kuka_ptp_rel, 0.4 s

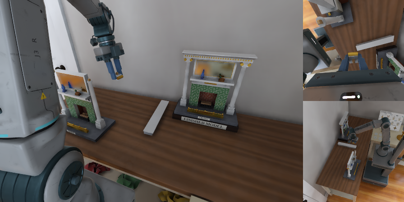R joints -13 10 8 104 -13 73 -55, 467 97 301, -4 -21 -98, 98 -18 0, 27. Torso joints 528. Base. Camera -16 -258 525, 79 33 -52, 37 -93 -2

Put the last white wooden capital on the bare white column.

PTP_REL {A1 -5.42, A2 4.28, A3 4.00, A4 -8.22, A5 -1.43, A6 4.58, A7 1.19}
GRIP(17.2)
